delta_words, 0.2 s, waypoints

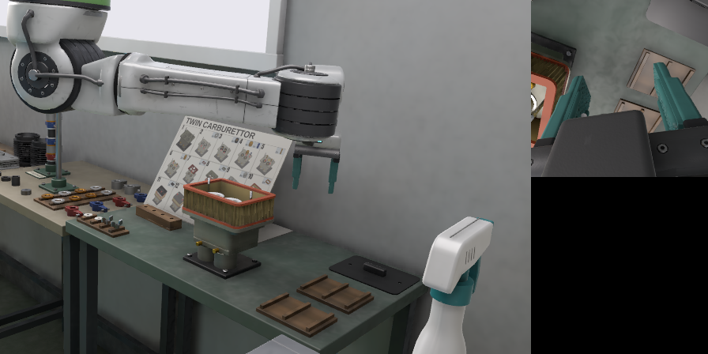R 131 296 1160, 1 99 12, 99 1 -15, 67. Base. Camera 1306, 2 24 97, 100 -8 0

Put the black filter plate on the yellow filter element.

R right 43 down 33 away 5 tipaway 2 cw 14 tipright 1 B500500500
